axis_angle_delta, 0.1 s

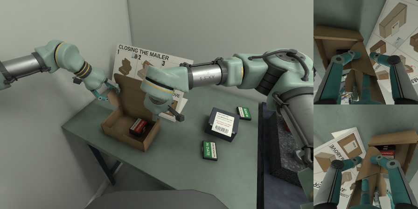R 513 -13 161, 49 1 -87, -25 96 -14, 25, tips 0 -20 146, 18 10 147, -18 9 146. L 616 182 160, 28 -41 -87, 93 33 14, 26, tips 0 20 147, 19 -11 147, -18 -10 147. Base. Camera 109 0 571, 72 -2 -69, -2 -100 0

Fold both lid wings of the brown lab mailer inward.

right position: 0.3 0.9 -0.1; rotation: 0.38 -0.22 -0.90 16.7; gripper: 2.5; thumb: 0.0 -0.2 0.0; index: -0.2 0.4 0.0; middle: -0.1 -0.1 0.0
left position: -0.6 -0.9 0.0; rotation: -0.39 0.22 0.90 16.8; gripper: 2.8; thumb: 0.0 0.2 0.0; index: 0.0 -0.5 0.0; middle: -0.1 -0.1 0.0
base: 0.0 0.0 0.0
